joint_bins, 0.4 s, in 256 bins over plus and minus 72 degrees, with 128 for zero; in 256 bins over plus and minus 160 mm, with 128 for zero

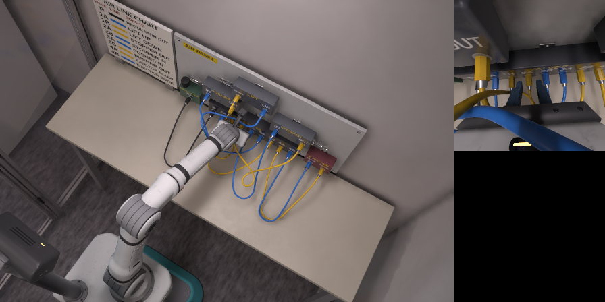R joints 8 15 95 10 36 -15, 686 -62 992, 58 2 -81, 3 -100 -1, 28. Torso joints 313. Base. Camera 12 -357 2536, 35 17 -92, 53 -85 4

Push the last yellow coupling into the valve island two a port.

139 115 135 128 135 127 66 128 128 128 128
